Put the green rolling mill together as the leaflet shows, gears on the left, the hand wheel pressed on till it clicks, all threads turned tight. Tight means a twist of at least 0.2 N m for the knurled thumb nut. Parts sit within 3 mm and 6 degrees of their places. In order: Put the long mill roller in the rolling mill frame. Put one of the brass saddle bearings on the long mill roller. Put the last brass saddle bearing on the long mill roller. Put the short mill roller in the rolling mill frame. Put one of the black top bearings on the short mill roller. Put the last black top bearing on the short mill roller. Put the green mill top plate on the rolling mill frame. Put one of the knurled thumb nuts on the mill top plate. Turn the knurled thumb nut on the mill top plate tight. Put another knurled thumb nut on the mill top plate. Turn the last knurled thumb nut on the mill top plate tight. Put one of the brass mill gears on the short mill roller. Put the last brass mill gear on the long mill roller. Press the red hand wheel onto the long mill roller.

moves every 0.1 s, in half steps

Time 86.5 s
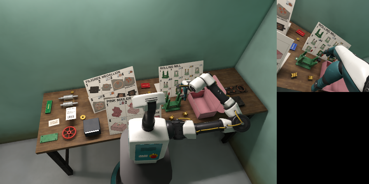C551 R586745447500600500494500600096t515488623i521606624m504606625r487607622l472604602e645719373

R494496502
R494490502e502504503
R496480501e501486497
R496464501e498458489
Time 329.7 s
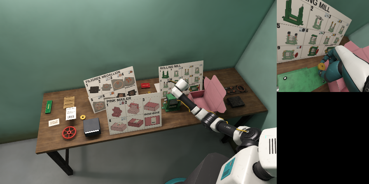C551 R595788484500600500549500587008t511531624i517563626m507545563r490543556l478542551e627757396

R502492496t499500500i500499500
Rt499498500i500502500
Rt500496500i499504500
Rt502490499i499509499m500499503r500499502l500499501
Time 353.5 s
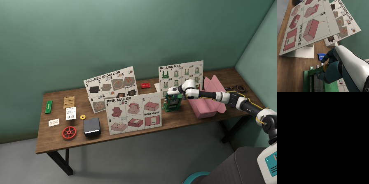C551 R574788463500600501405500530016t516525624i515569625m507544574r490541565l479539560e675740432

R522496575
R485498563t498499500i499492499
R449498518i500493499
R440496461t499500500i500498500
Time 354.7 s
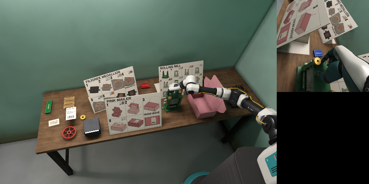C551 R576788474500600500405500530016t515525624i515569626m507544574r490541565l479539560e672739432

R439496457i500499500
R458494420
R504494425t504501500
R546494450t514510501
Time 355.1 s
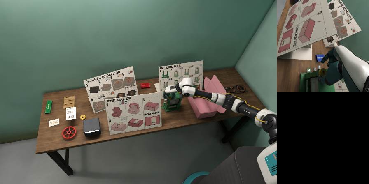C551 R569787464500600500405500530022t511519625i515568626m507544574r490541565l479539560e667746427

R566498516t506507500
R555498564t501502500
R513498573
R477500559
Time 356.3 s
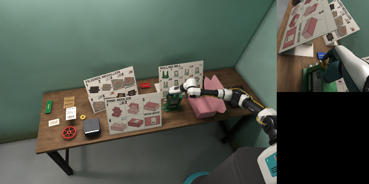C551 R576787467499600501404499529020t517526624i515579627m507544574r490541565l479539560e676736434

R474500554i500489498
R444498499
R439496445i500499500
R465494420
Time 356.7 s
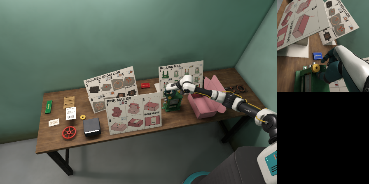C551 R570788472500600500405500530018t510523624i515568625m507544574r490541565l479539560e664744428

R514494428
R552494462t514512500
R566498526t505506499
R548496567t501501500
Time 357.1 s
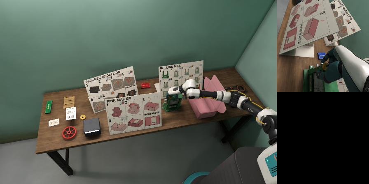C551 R575787464500600501405499530016t517526624i516570626m507544574r490541565l479539560e676739433

R506498573t499499500
R472500555501504497500i498490499
R445500496
R441496441t499500500i500499500
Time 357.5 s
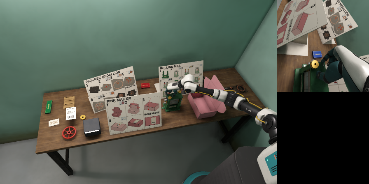C551 R572788474500600499405500531016t516525624i515568625m507544574r490541565l479539560e666743429

R466494421
R505494439t507503500i500501500
R525494473t518509501
R530496516500500500500
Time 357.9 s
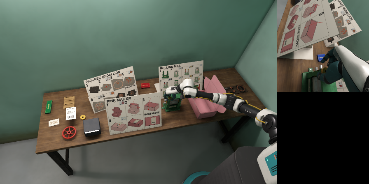C551 R571788464500600501405500530018t514524624i515569625m507544574r490541565l479539560e669745428

R519498531t502502500
Rt499500500
Rt498499500
hold
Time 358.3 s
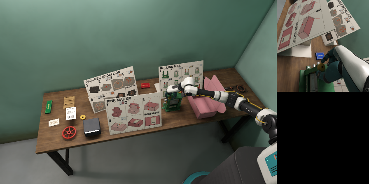C551 R572788468500600500405500530016t516525624i515569626m507544574r490541565l479539560e670743430

hold
R504494495t500505500i500495500
R505494497
R503494498i500494500
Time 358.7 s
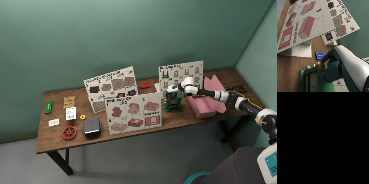C551 R573788468500600500405500530012t515528624i515566626m507544574r490541565l479539560e671742431

Rt499500500i500498500
Rt501515495i503482494m500500499r500500499l500500499
R501496497500502500500t503531487i506468485m500500497r500500497l500500497
R503496498500516500500t505542479i508459477
R503494498500532500500m500500497r500500497
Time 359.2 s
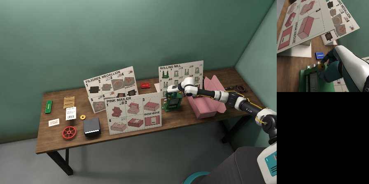C551 R573788468500600500406500533009t515530624i516563625m507544572r490541563l479539558e671742430

R503494498500542500500m500500497r500500497l501501498
R502494499502544499500i508460477m500500497l501501498
R503494501502544499500m500500497r500500497l501501498
R504494502502544499500t509540479m500500497l500500498
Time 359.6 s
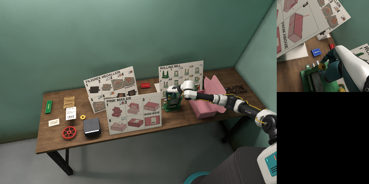C551 R572788467500600500418500558008t511531623i516563625m507544568r490541560l479540555e669747427

R506494501502544499500m500500497r500501497l500500498
R507494503502542499500
R507494503502528499500t513540479i507461478m500500497r500501498l500501498
R507494503502514499500
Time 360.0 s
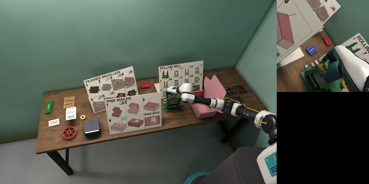C551 R572788467500600499435500576007t509531623i517563625m507544565r490541557l479541553e665752422

Rt515540479m500501498r500501499l500501498
hold
hold
R508494502502510499500t515540479m500500499r499501499
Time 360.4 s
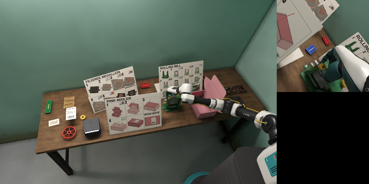C551 R572788467500600500436500577008t510531623i517563625m507545563r490542556l478541551e664752422

R508494502502516499500
R508494502502520499500
R508494502500520500500
R508494502t514540478
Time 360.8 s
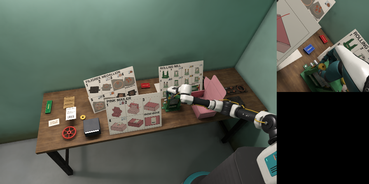C551 R572788467500600500444500583007t512531623i517563625m507545562r489543556l478542551e662754420

R508494502502508499500
hold
hold
hold
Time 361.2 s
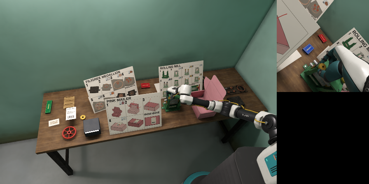C551 R572788467499600500446500584002t522536622i517563625m507545562r489543556l478542551e662755419

Rt499517493i502479492
R515494494t489471513i500506501
R519490492t489469513i500509502
Rt489471510i500510502
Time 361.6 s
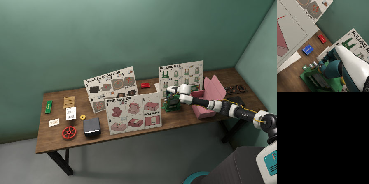C551 R571786468499600501447499585000t525550616i516563625m507545562r489543556l478542551e662754420

Rt490465508i501513501m500499503r500499502l500499501
R502506499t492459503i500523500m500499507r501497503l501497503
R497478495t495463501i500516500m500499509r500498506l501498505
R493438486498498501500t500488500i499507500r500499504
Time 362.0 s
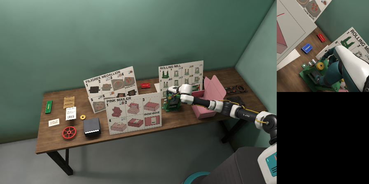C551 R573786468500600500447500585042t513507624i516584626m507543569r490540559l479539554e662754420

R484438448498492504500t502503501i499499500m499500505l500500502
R474466409496486508500t502509501r500500502l500500502
R468492384495482511500m500500502r500500502
R467502380496482512500r500500502
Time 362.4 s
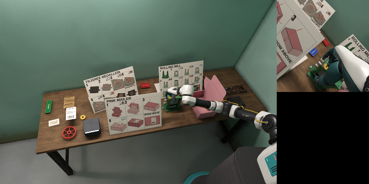C551 R568778454495600498441499581038t515510624i515583626m506543573r490541563l478539557e661756418

R467506380496482512500r500500502l501500502
R467502380495482513500r500500502
R470502380495482513500r500500502
R471502386495482513500l500500501
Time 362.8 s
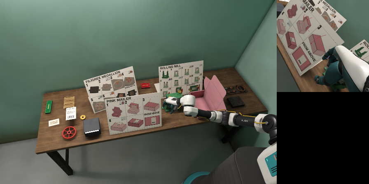C551 R562779431487599494432495573037t515511624i515583626m507543574r490541565l479539559e658766405

R475502399495484511500
R480500417496488508500
R488498450496492505500
hold
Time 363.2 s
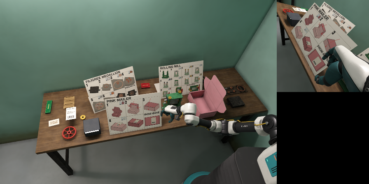C551 R558780414482598490426493567037t515511624i515583626m507543574r490541566l479539559e655772393

hold
hold
hold
R502496496
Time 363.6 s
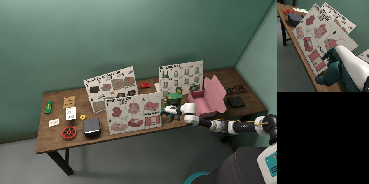C551 R558780415482598490426494567037t515511624i515583626m507543574r490541566l479539559e655772393

B501501500
B504501499
B508502498
B512503497
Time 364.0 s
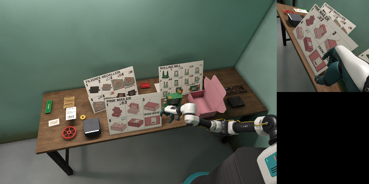C551 R557779414482598490426493567037t515511624i515583626m507543574r490541566l479539559e654772392

B516504497
B519505496
B521506495
B524507495
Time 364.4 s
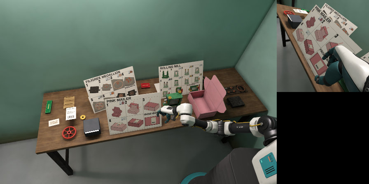C551 R550780414482598490427494568037t515511624i515583626m507543574r490541566l479539559e648772391

B528508494
B531509493
B534509493
B536510493
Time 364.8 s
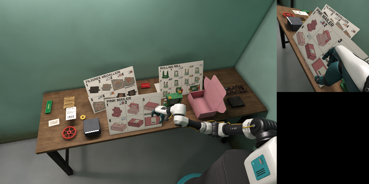C551 R540779413482598490428493569037t515511624i515583626m507543574r490541566l478539559e636772389

R499498498 B540511492
B541511491
B544511490
B545512490
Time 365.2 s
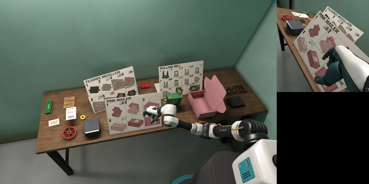C551 R525780413481598491430494571037t515511624i515583626m507543574r490541566l479539559e621772386

B547513490
B549514490
B551514489
B552514489
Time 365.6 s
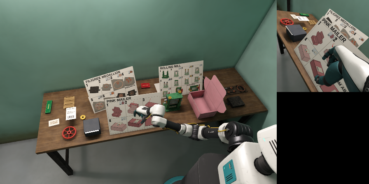C551 R507780413481598491432494573037t515511624i515583626m507543574r490541566l479539559e602772383

B553514489
B553514489
B556515488
B555515488
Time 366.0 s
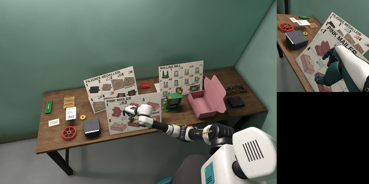C551 R488780414481598492435494575037t515511624i515583626m507543574r490541566l479539559e582772381

B555515488
B554514488
B555514488
B555515488
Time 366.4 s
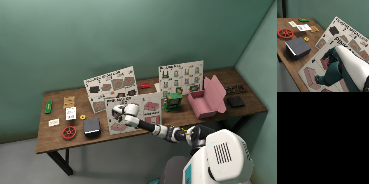C551 R468780415481598493437493578037t515511624i515583626m507543574r490541566l479539559e561772379

B553515489
B552514489
B551513489
B550513489
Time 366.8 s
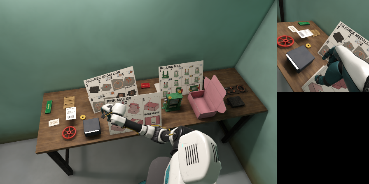C551 R449780417481598493440494580037t515511624i515583626m507543574r490541566l479539559e541772378

B548513490
B546513490
B544512491
B543512491
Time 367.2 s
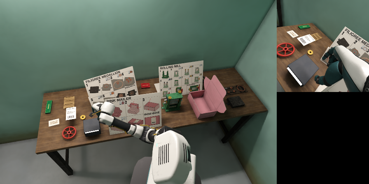C551 R432780419480598494442494581037t515511624i515583626m507543574r490541566l479539559e523772377

B541511491
B538510492
B535509493
B533509493
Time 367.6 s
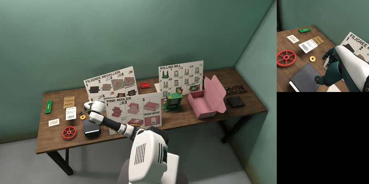C551 R418780422480598494444494583037t515511624i515583626m507543574r490541566l479539559e508772377

B529508493
B527507494
B523506495
B521506496
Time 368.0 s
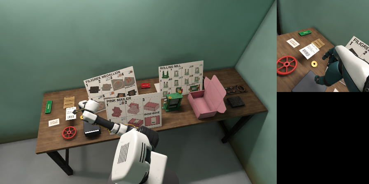C551 R409780424480598495446494584037t515511624i515583626m507543574r490541566l479539559e498772378

B517505496
B514504497
B510503498
B507502499
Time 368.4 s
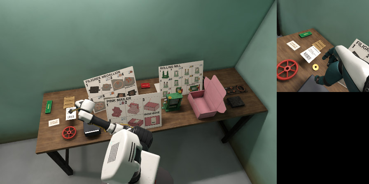C551 R403780425480598495446494584037t515511624i515583626m507543574r490541566l479539559e492772378

hold
hold
hold
R496522512497496502500
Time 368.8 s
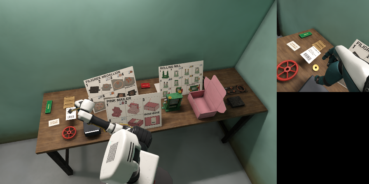C551 R403780425480598495446494584037t515511624i515583626m507543574r490541566l479539559e492772378

R490548528492492503500
R488576547489490505500
R488584554486488507500
R490590557486488507500
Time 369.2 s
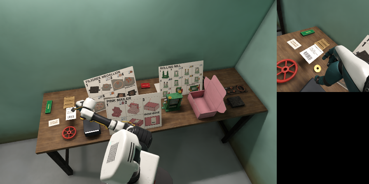C551 R401792432478597487441498581037t515511624i515583626m507543574r490541566l479539559e495770383

R489588556487490509500
R489582548488490511500
R490574538487490513500
R491556526490490514500
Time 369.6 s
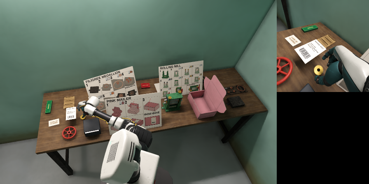C551 R398809441474593475435502576037t515511624i515583626m507543574r490541566l479539559e492767387

R491536516495492513500
R494516506498496511500
R500504500
hold
